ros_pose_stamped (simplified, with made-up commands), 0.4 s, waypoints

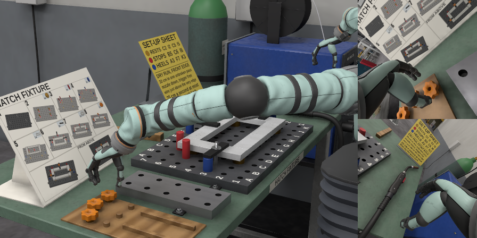R 411 -439 187, 0 0 -100, 100 -8 0, 64, tips 13 1 104, 18 78 105, 3 77 105. L 554 567 37, 0 0 -100, -94 -34 0, 49, tips 12 -9 104, 20 -70 105, 5 -71 105. Base. Camera -351 1454 623, 58 -75 -32, -79 -61 0
right_pose: {position: {x: 0.4114, y: -0.4390, z: 0.1867}, orientation: {x: 0.736, y: 0.677, z: -0.001, w: 0.000}}
right_gripper: {position: 0.0640}
right_thumb: {thumb_x: 0.0130, thumb_y: 0.0010, thumb_z: 0.1043}
right_index: {index_x: 0.0180, index_y: 0.0780, index_z: 0.1054}
right_middle: {middle_x: 0.0030, middle_y: 0.0772, middle_z: 0.1049}
left_pose: {position: {x: 0.5540, y: 0.5671, z: 0.0372}, orientation: {x: 0.818, y: -0.576, z: 0.001, w: 0.000}}
left_gripper: {position: 0.0487}
left_thumb: {thumb_x: 0.0124, thumb_y: -0.0089, thumb_z: 0.1044}
left_index: {index_x: 0.0199, index_y: -0.0699, index_z: 0.1053}
left_middle: {middle_x: 0.0054, middle_y: -0.0705, middle_z: 0.1051}
base: {forward: 0.0000, left: 0.0000, turn_left: 0.000}

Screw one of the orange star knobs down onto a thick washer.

right_pose: {position: {x: 0.4111, y: -0.4396, z: 0.1865}, orientation: {x: 0.736, y: 0.677, z: -0.001, w: 0.000}}
right_thumb: {thumb_x: 0.0131, thumb_y: 0.0003, thumb_z: 0.1043}
right_index: {index_x: 0.0182, index_y: 0.0776, index_z: 0.1055}
left_pose: {position: {x: 0.5541, y: 0.5650, z: 0.0027}, orientation: {x: 0.817, y: -0.576, z: 0.001, w: -0.002}}
left_thumb: {thumb_x: 0.0125, thumb_y: -0.0087, thumb_z: 0.1044}
left_index: {index_x: 0.0203, index_y: -0.0697, index_z: 0.1053}
left_middle: {middle_x: 0.0054, middle_y: -0.0704, middle_z: 0.1050}
